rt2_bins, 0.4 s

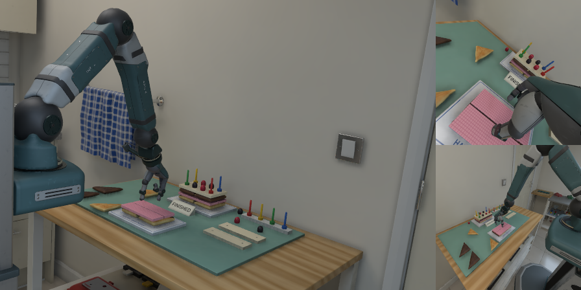R 528 103 85, -20 9 -98, 98 0 -20, 41, tips 15 9 124, 15 85 125, 6 43 74. Base. Camera -469 -996 572, 76 63 -19, 65 -75 10

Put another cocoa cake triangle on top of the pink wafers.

0 111 199 129 126 117 177 139 128 128 128 128 128 128 128 128 128 128 128 128
